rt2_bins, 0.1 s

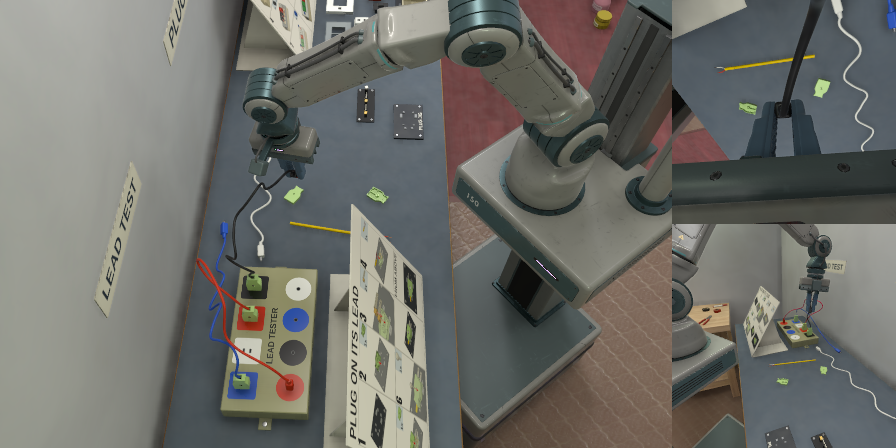R 455 -271 249, -16 1 -99, 59 -80 -10, 13. Base. Camera 844 381 1238, -32 -44 -84, -80 60 -1

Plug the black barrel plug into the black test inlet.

0 139 144 129 134 119 131 255 128 128 128
